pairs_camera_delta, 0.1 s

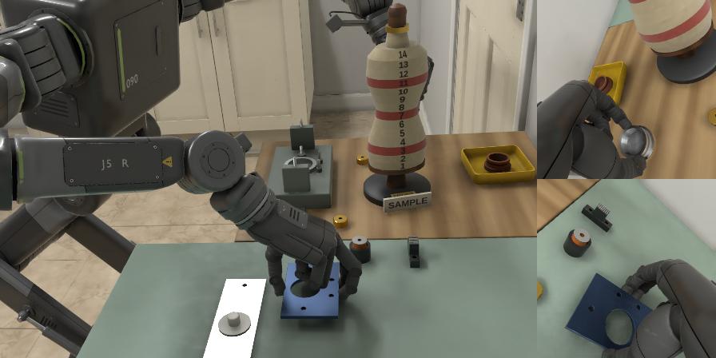R 57 140 759, 12 87 48, 99 -4 -16, 65, tips 15 6 124, 23 86 126, 7 86 125, -10 43 56, -22 42 51. L 253 -130 1097, 10 87 49, -55 -36 76, 20, tips 15 -21 125, 15 -68 125, 7 -44 66, -10 -40 59, -21 -40 53. Base. Camera 518, -10 -87 -48

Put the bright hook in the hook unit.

R: position x=+0 y=-1 z=+0 grip=-15 thumb thumb_x=+2 thumb_y=+25 thumb_z=-2 index index_x=-1 index_y=-12 index_z=-1 middle middle_x=-1 middle_y=-12 middle_z=-2 ring ring_x=+0 ring_y=+0 ring_z=+0 little little_x=+1 little_y=-1 little_z=+0 | L: position x=-26 y=-28 z=-8 rotation rx=-0.2 ry=-0.2 rz=+0.4 grip=-15 thumb thumb_x=+1 thumb_y=-15 thumb_z=-3 index index_x=+2 index_y=+14 index_z=-3 middle middle_x=+0 middle_y=+0 middle_z=-2 ring ring_x=+0 ring_y=+0 ring_z=-1 little little_x=+0 little_y=-1 little_z=-1 | base forward=+0 left=+0 turn_left=+0.0
